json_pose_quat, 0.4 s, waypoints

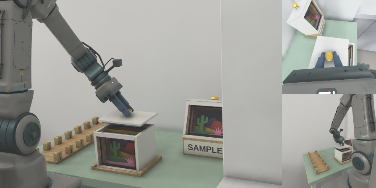R 432 -141 1035, 16 -59 -79, -97 -25 -1, 27. Base. Camera -742 -831 1420, 85 46 -23, 46 -88 -7
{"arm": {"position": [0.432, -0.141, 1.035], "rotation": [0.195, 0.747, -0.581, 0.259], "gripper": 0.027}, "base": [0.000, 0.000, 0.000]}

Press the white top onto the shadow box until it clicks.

{"arm": {"position": [0.425, -0.141, 1.035], "rotation": [0.196, 0.747, -0.581, 0.257], "gripper": 0.000}}
